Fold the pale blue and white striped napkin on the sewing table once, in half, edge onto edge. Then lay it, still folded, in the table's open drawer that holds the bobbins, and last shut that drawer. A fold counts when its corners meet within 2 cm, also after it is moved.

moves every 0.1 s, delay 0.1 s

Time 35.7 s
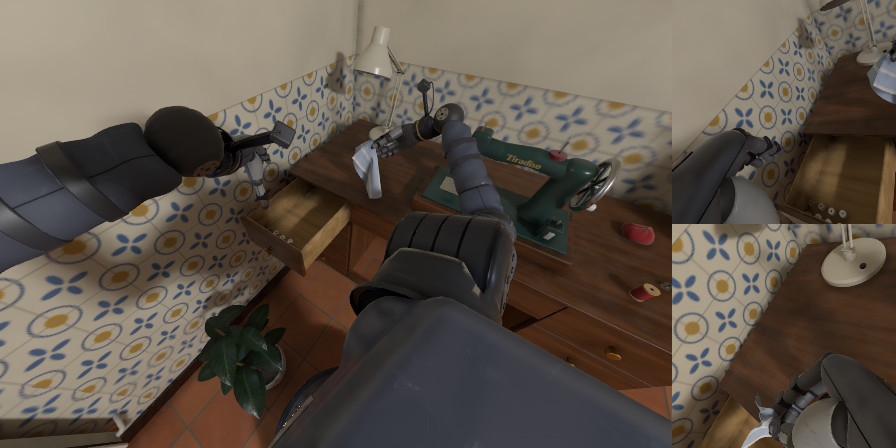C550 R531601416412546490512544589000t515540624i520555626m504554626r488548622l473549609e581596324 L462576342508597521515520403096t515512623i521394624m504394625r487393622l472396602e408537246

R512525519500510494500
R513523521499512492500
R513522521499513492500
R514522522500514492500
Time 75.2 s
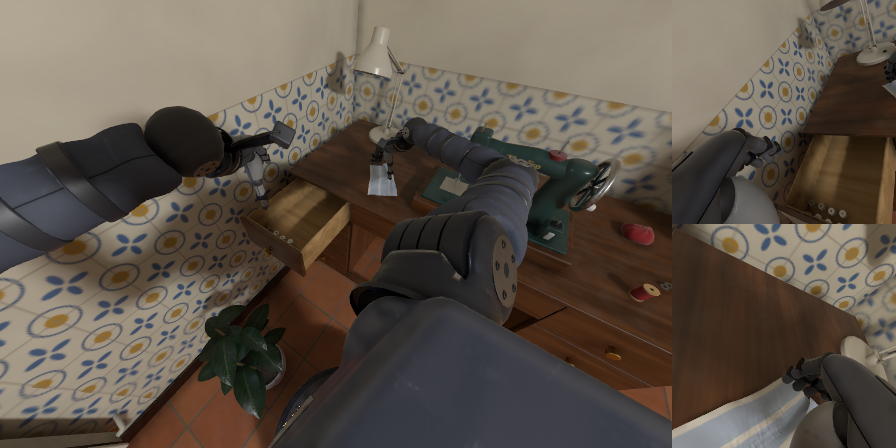C550 R544631429501600499464501593090t515494624i521599625m504599625r487599622l473598606e584573334 L462576342508597521515520403096t515512623i521394624m504394625r487393622l472396602e408537246

R504493488500519501500
R504493488500518501500
R505494489500517500500e504511491
R504495491500514500500
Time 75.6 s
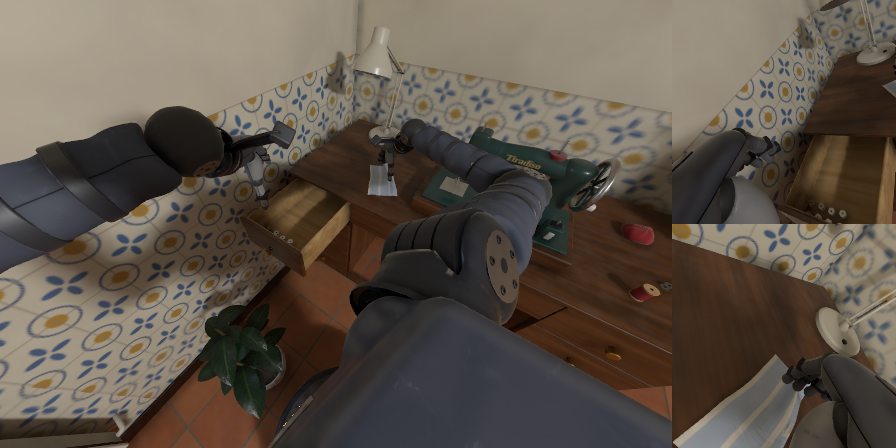C550 R546628424500600500490500600090t515494624i521599625m504599625r487599622l473598606e588576329 L462576342508597521515520403096t515512623i521394624m504394625r487393622l472396602e408537246

R502496494500510500500
R501498497500506500500
hold
R500500499
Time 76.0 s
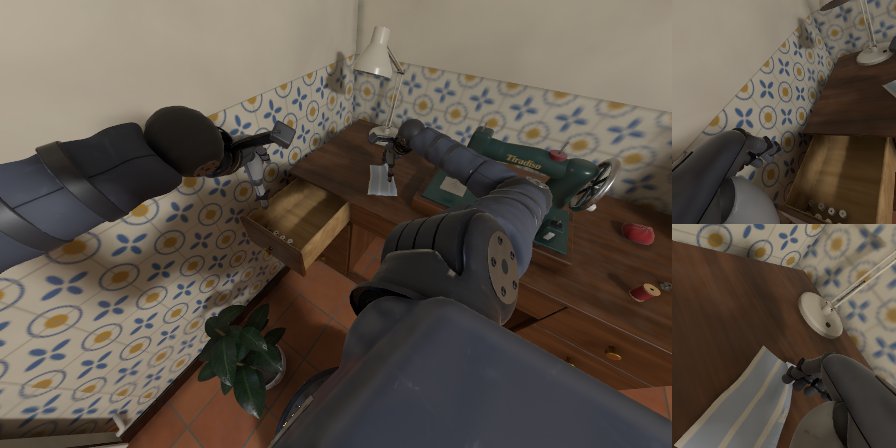C550 R547627422500600500501500600090t515494624i521599625m504599625r487599622l473598606e588578328 L462576342508597521515520403096t515512623i521394624m504394625r487393622l472396602e408537246

hold
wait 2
R494502503501500500500
R488505507502501500500
R480509512504502500500
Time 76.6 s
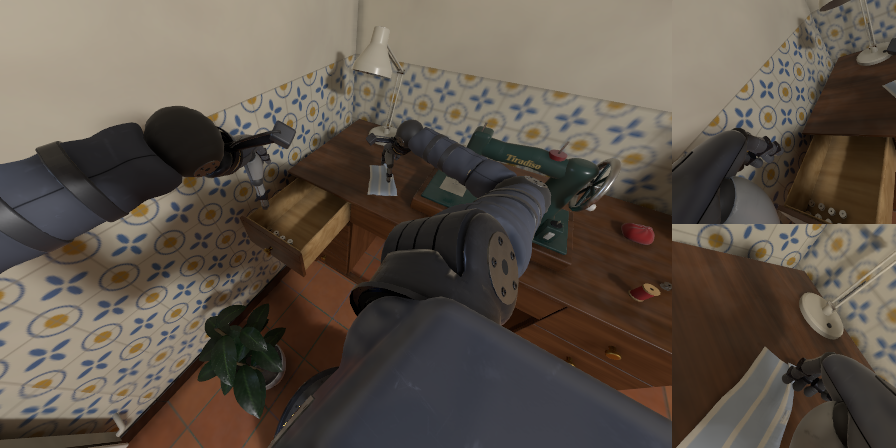C550 R545628423500600501501499600090t515494624i521599625m504599625r487599622l473598606e588578329 L462576342508597521515520403096t515512623i521394624m504394625r487393622l472396602e408537246

R474512515506503499500
R474513514506503499500
R479512511504502500500e487487517
R487512507503501501500e490489513
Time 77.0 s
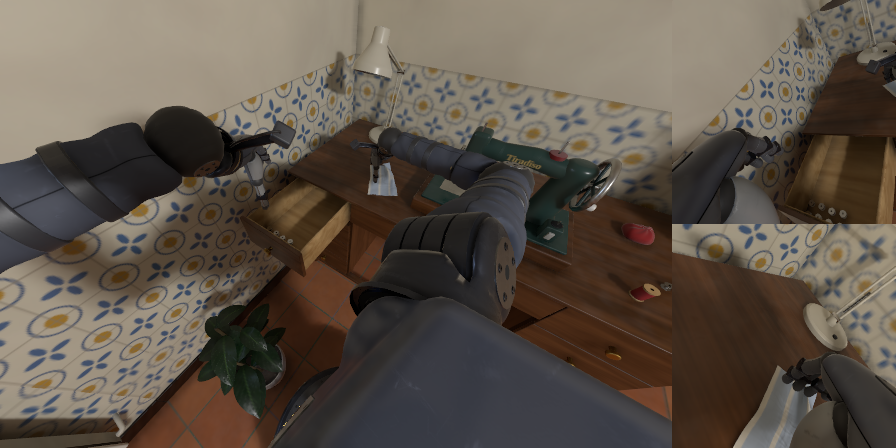C550 R535633429501600508505492600090t515494624i521599625m504599625r487599622l473598606e582574336 L462576342508597521515520403096t515512623i521394624m504394625r487393622l472396602e408537246

R494512503e494495507
R499513501
R500513500
R500513499
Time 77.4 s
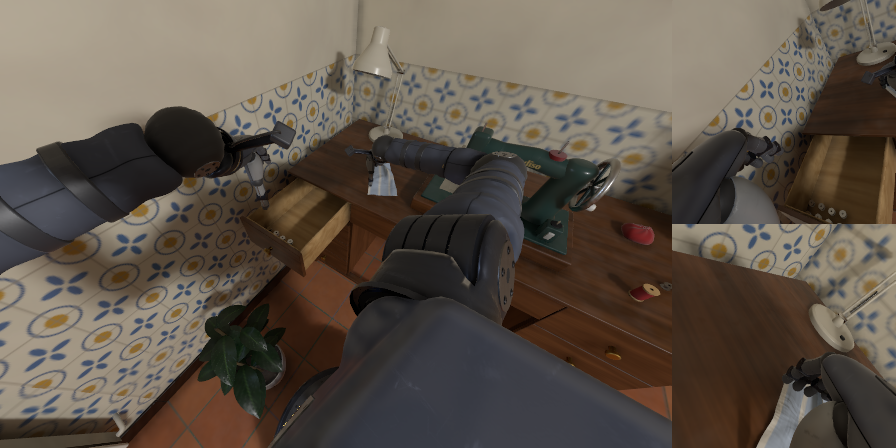C550 R533640431500600510505490599090t515494624i521599625m504599625r487599622l473598606e579572340 L462576342508597521515520403096t515512623i521394624m504394625r487393622l472396602e408537246

R500511499
R500506500
hold
hold
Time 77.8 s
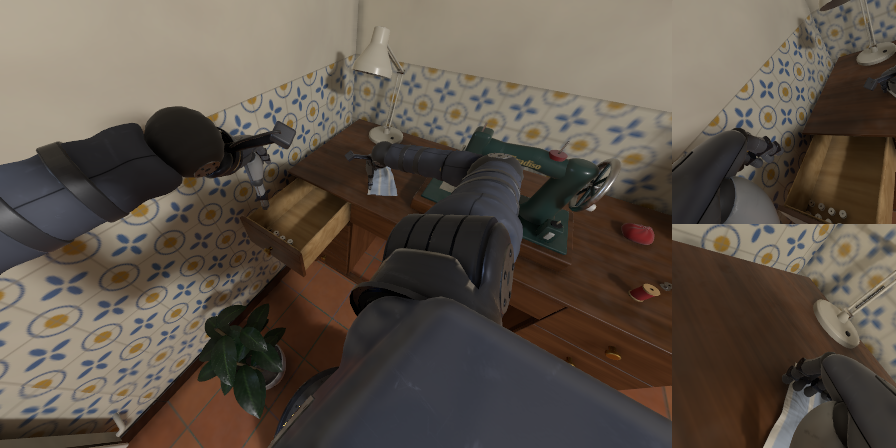C550 R533643431500600510505490599090t515494624i521599625m504599625r487599622l473598606e578573340 L462576342508597521515520403096t515512623i521394624m504394625r487393622l472396602e408537246

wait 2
R500501500
R500502500
hold
R500502499
hold
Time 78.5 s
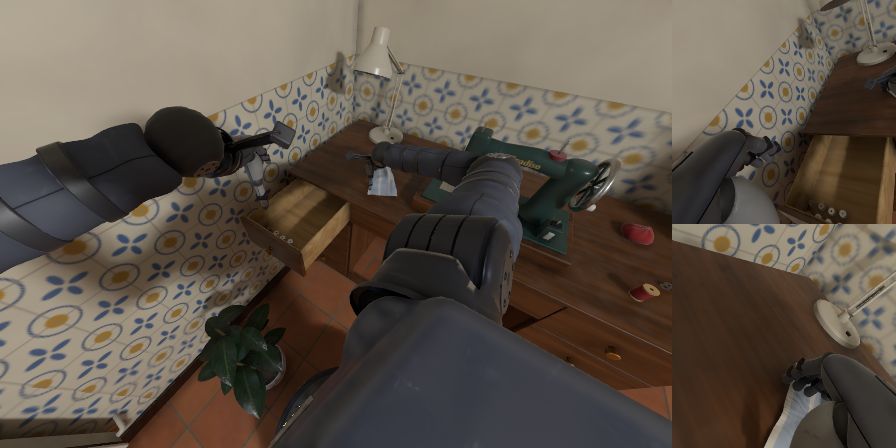C550 R532643431500600510505490599090t514494624i521599625m504599625r487599622l473598606e578573340 L462576342508597521515520403096t515512623i521394624m504394625r487393622l472396602e408537246

hold
R504502500t501500501
R508502499
R511502499
R511502498
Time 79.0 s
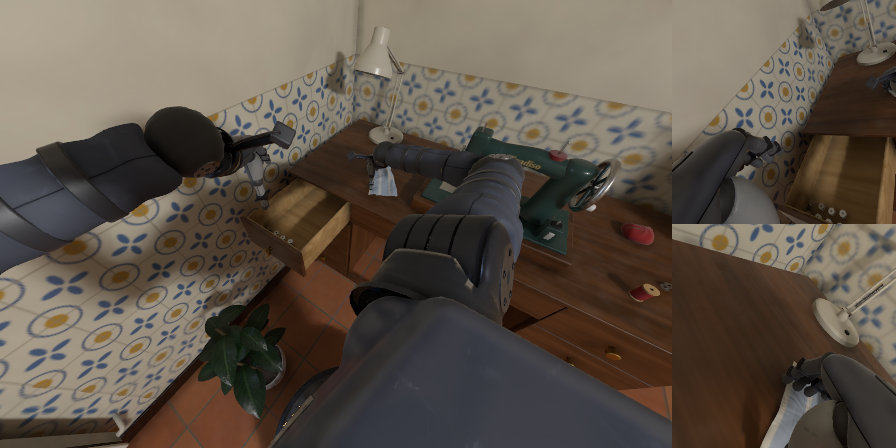C550 R535643431500600509505491599090t516493625i521599625m504599625r487599622l473598606e579573339 L462576342508597521515520403096t515512623i521394624m504394625r487393622l472396602e408537247

R511502498t499502500
R510502499
R507502500
Rt498501499
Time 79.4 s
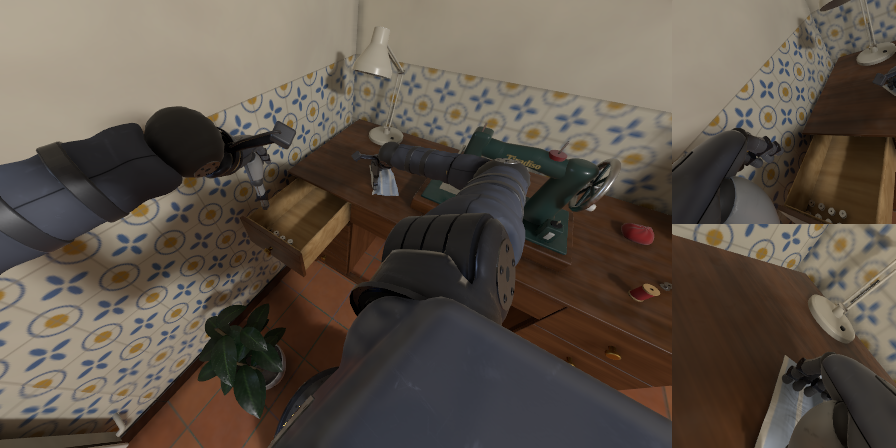C550 R538643430500600509505491599089t516494625i521599625m504599625r487599622l473598606e581574337 L462576342508597521515520403096t515512623i521394624m504394625r487393622l472396602e408537247

hold
Rt498501500
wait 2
Rt498501500
hold
R504502499
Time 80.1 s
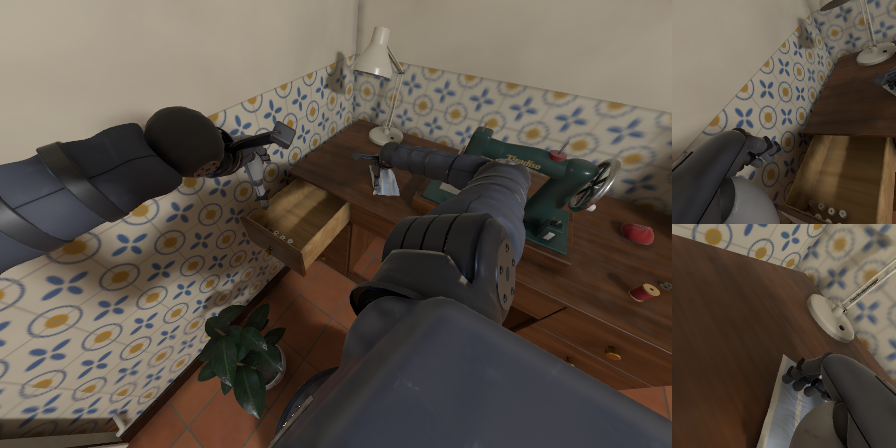C550 R538643430500600509505491599089t515494624i521599625m504599625r487599622l473598606e581574337 L462576342508597521515520403096t515512623i521394624m504394625r487393622l472396602e408537246

R507501498
R508501498
R507501499
R505501499
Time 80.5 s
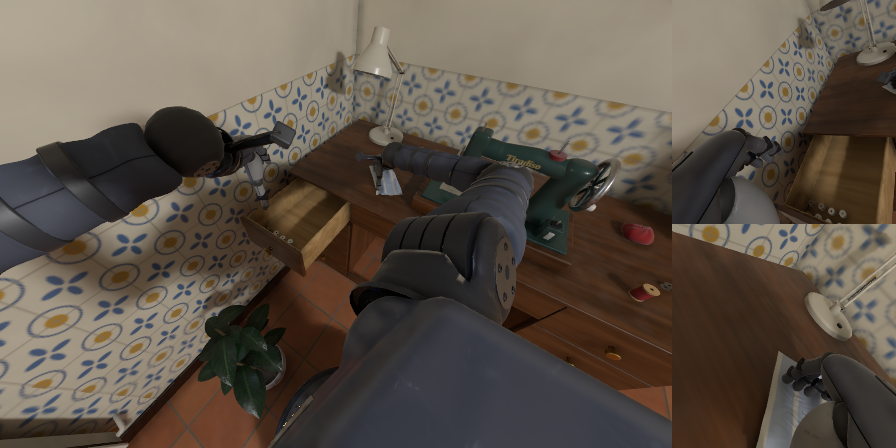C550 R541643430500600509505491599089t514495624i521599625m504599625r487599622l473598606e582575336 L462576342508597521515520403096t515512623i521394624m504394625r487393622l472396602e408537246

hold
Rt500500501
R500501500
R500500500
